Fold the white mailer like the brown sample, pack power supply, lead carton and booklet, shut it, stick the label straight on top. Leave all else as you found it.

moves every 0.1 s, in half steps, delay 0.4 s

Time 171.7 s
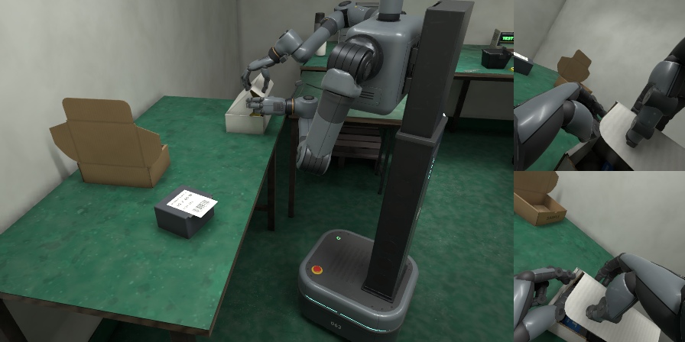C533 R497624593486599503403485519048t516513624i526577625m506578624r485576621e593567650 L494633579423521560564527572009t518468624i525440626m506445624r486457556e541642483

R486514504t501502500i500503500m500502500r500504500 L447488437475518504500i500502500m500501500r500500504e453432401
R484518504i500502500m500501500 L420512454478512501500t500495500m500501500e455436426
R492524502502500508500t501504499 L407526462480508502500r500500501e459442444
R507530500502500520500t501504500i500499500r500498500 L405526461480506502500e461442452
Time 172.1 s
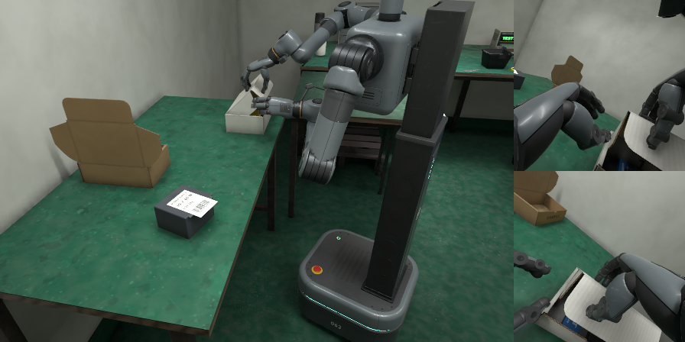C533 R497624593486599503403485519047t516513624i526576625m506577624r485575621e593568650 L501630567432529568573538557034t517480623i526429625m506431625r487460563e541638466

R519534499505500528500t501508500i500497500m500499500r500494500 L409522454480506502500e467436453
R522536499505500531500t501508500i500496500m500498500 L415516444480506502500e472426449
R518536497505500531500 L426508429480506502500e479412444
R515534497506500529500r500499500 L437502417480506502500e486396441
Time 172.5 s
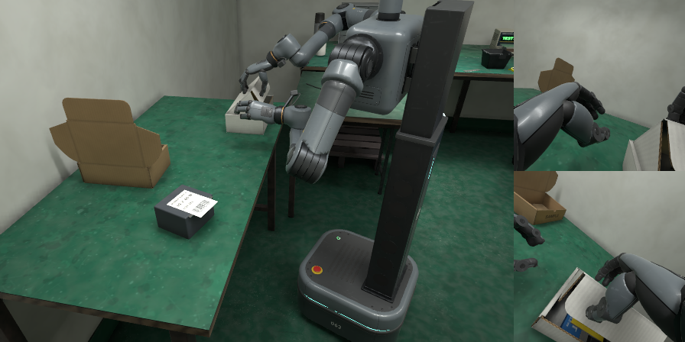C533 R495628594482598504404482519050t516512623i526578625m506579624r485578621e592570650 L484632556438539568577548542026t517475624i525432625m506432625r487460566e531624448

R513530498506500526500r500499500 L447494409480508502500e494384446
R510528499503500523500t500504500i500499500m500501500 L455490407482506503500e494372455
R507522500503500518500t500503500 L463488416483506502500
R506518501504500514500t500502500e509520496 L470490429485504503500e499398486
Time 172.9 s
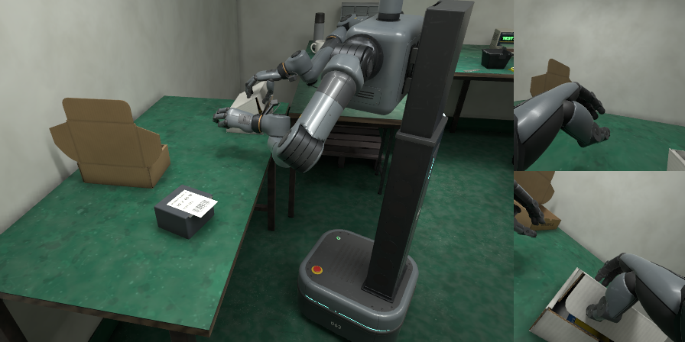C533 R499634593461592507410461518047t516514624i526577625m506578624r485574621e599581651 L467635543441548565578554531026t517474624i525432625m506432625r487460566e525608437

R504516500502500513500i500499500e506514497 L474492441487504502500e525444480
R503512502501500505500t500501500i500499500r500499500 L479492441487504502500e553482468
R502506501499502495500t500501500i500499500r500501500 L485492434487504502500e576504461
R502502501497502485500t500499500i500501500m500501500 L488490428487504502500e590516460
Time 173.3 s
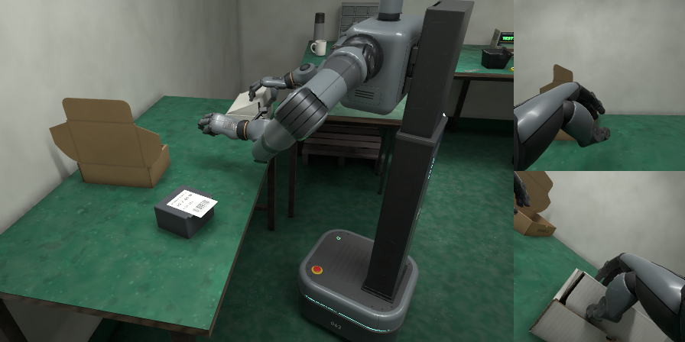C533 R501638593448585510417447516047t516514624i526577625m506578624r485575621e604589651 L458633524444556561578559519026t517474624i525432625m506432625r487460566e523581427

R502502501497500485500t500498500i500502500m500502500r500502500 L492492438489504503500e586522467
R501502503497500489500t500497500i500502500m500503500r500502500 L498494455492502502500e565520480
R501502503498500492500i500502500 L501494470495502501500e554524487
R501502503500500493500r500501500 L503496474495502501500e552526491
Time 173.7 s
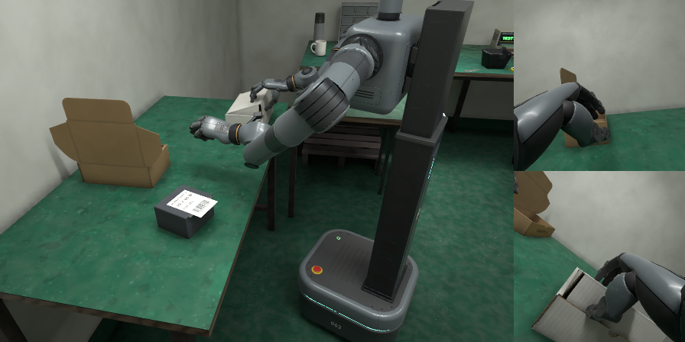C533 R502639593447584510417446517049t516513624i526578625m506579624r485576622e604590650 L454632511445561558578561510026t517474624i525432625m506432625r487460566e533573421

R501502503500500493500m500501500 L503496474495502501500e557536494
R501502503498500492500 L503494474495502501500e566556501
R502502501498500492500 L504492477496502502500e596602519
R502504501500500493500t500496500i500505500m500504500r499506500 L502498473496500500500e613646552
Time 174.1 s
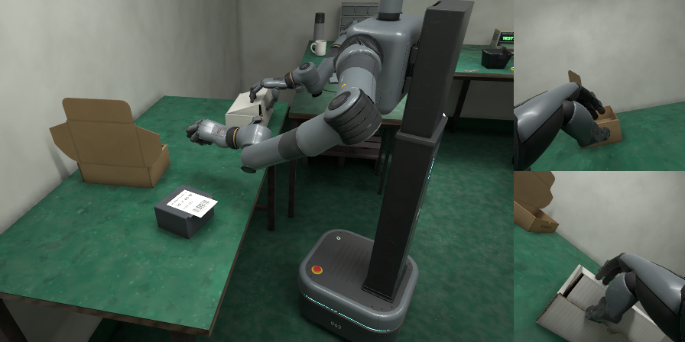C533 R502639593455589509413454517055t516511624i527582625m506582624r485579622e603587651 L454631501446564555578563504026t517474624i525432625m506432625r487460566e551579416

R502504501500500493500t500495500i501506500m500506500r499510499 L499500469492496498500e609668591
R502504501499500495500i501506500m500506500r499511499 L506502478495500497500e591662627
R500502500499500495500t501498500r500505499 L513500489500506500500e559610609
R500502500499500495500t501500500r500499500 L513498489499506502500e530546557
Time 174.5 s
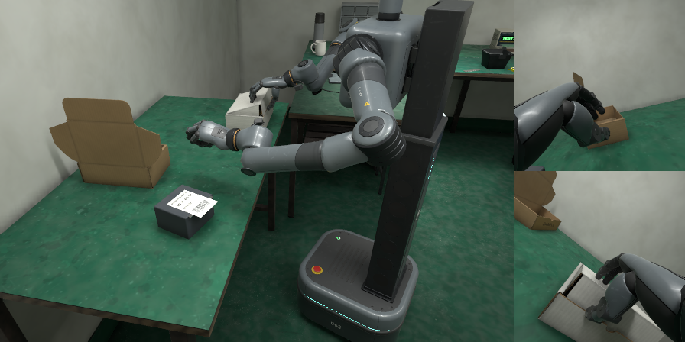C533 R503639593459591508411458517058t516510624i527584625m506584624r484581622e603585651 L455630495445565553577564501026t517474624i525432625m506432625r487460566e570600420

R500500500499500495500m500500501 L510500483e516508516
R501500498500500496500i500499500m500499501 L508500479497502501500
R501502498500500496500i500498500m500498500 L508498479496502500500
R501502498499500495500m500497500 L507498481496502500500
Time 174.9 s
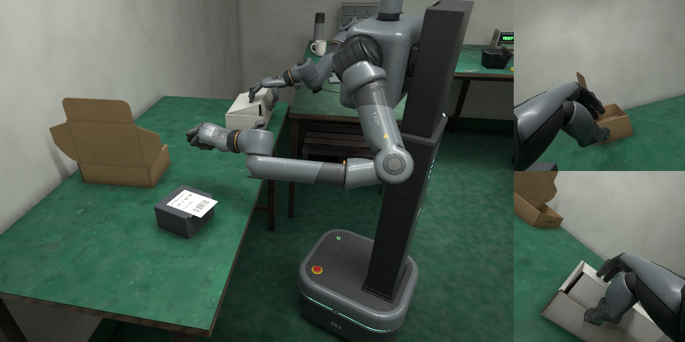C533 R503639593462592507409462518067t517506624i527590625m506590624r484590621e602584651 L456630491446567552577564498026t517474624i525432625m506432625r487460566e583622438

R503502499499500495500i500497500 L507498481
R503504499498500492500i500497500m500496500 L510498476495502501500
R505504499496500486500i500496500m500495500 L519494447487504502500
R511504497496500479500t500495500i500502500m500501500r500505500 L530490416483506502500
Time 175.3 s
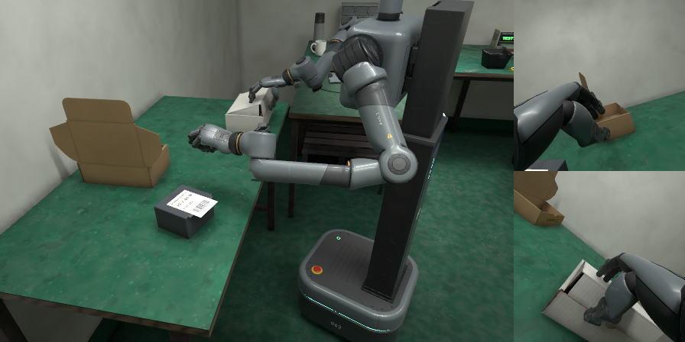C533 R504639593465593507408464518067t517506624i527590625m506591625r484587621e602583652 L458629487447568550577564495026t517474624i525432625m506432625r487460566e586623441

R516512496497500477500i500503500 L536490403480506502500
R519520495497500482500 L536488403480508502500
R518526497t500497500i500504500m500500499r500503500 L535488404482508503500e518486497
R514528499i500503500 L535490404480508502500e514486496
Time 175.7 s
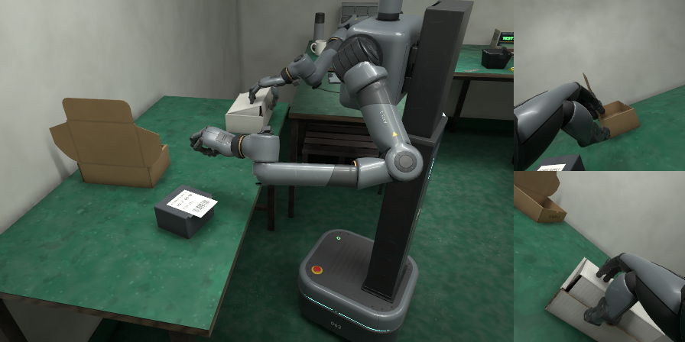C533 R505640592474597505405474519068t517505624i527589625m506591625r484588621e600580652 L462628475447572546576564488026t517474624i525432625m506432625r487460566e591621441

R509530501t500498500i500502500m500499500 L535490404480508502500e512484491
R504526500 L531488414483506502500e508482486
R502518501 L518494448490504501500
R500510500499500497500m500497501 L505498484
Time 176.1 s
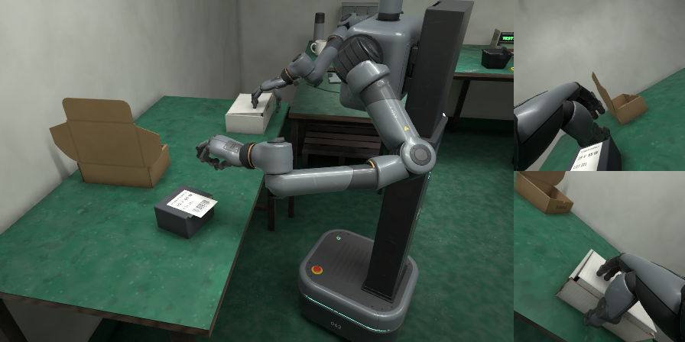C533 R508644592482598503404482519077t517501624i528593625m506595624r483593621e600580652 L469626456448576539574563476026t517474624i525432625m506432625r487460566e595619441

R499510502m500496501
Rm500495501
R500510500m500495502 L500500500
Ri500499500r500499500
